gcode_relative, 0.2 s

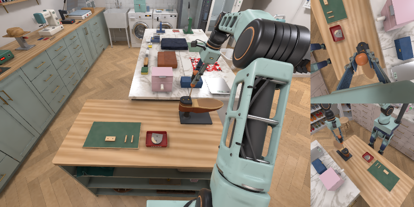R 638 -70 344, 7 23 -97, 100 -3 7, 32. Base. Camera 2 136 765, 72 1 -69, 2 -100 0

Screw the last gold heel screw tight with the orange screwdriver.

G91 G1 X2.1 Y0.9 Z-0.5 A-0.8 B0.4 C23.3 S0.0
